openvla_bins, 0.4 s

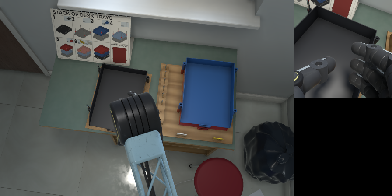R -100 14 1439, -7 -51 85, 98 -21 -4, 24, tips 0 -25 176, 30 22 178, 0 22 178, -30 22 178. Camera 1522, 0 -34 -94

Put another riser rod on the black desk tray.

204 123 136 128 138 158 40 128 128 128 128 128 128 128 128 128 128 128 128
